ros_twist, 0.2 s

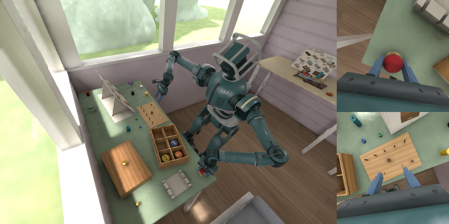R 417 -304 154, 37 -6 -93, -16 -99 0, 56. L 411 330 16, 1 0 -100, 30 -95 1, 48. Base. Camera 880 540 949, -41 -59 -70, -86 51 8

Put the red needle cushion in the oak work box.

right_twist: {linear: {x: 0.000, y: 0.000, z: 0.000}, angular: {x: 0.00, y: 0.00, z: 0.00}}
right_gripper: {position: 0.056}
left_twist: {linear: {x: 0.000, y: -0.002, z: 0.077}, angular: {x: 0.00, y: 0.00, z: 0.02}}
left_gripper: {position: 0.038}
cmd_vel: {linear: {x: 0.000, y: 0.000}, angular: {z: 0.00}}
